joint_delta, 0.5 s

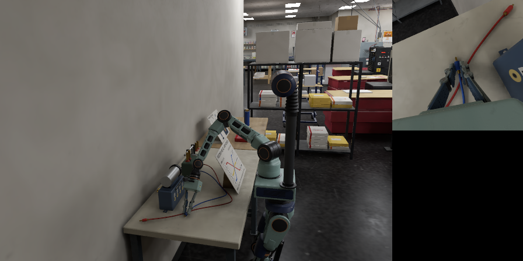R joints 33 62 50 115 -25 13 -63, 482 225 887, 9 60 -80, 99 -14 1, 15. Torso joints 429. Base. Camera -41 1718 1819, 28 -92 -27, -96 -28 -4

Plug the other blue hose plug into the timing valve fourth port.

R506480508525507502510485 B500500500
